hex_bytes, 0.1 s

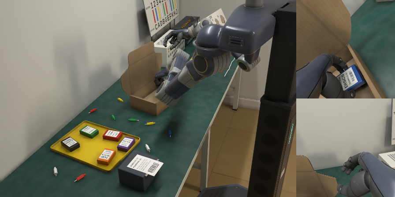R 83 620 1673, -63 65 -42, -67 -18 72, 32, tips 15 23 125, 24 70 126, 6 70 125, -10 40 66, -22 39 59. L 47 803 1517, 0 100 -1, 81 -1 -59, 45, tips 15 -14 124, 24 -74 125, 6 -74 125, -10 -43 56, -22 -42 51. Base. Camera 858, -3 50 87, 100 5 0

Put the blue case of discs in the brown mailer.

800800800800800800AB58008008008008008008008008008008008008008008008017FB865800800800AFA800800800800800800800800800800800800800800800800800800
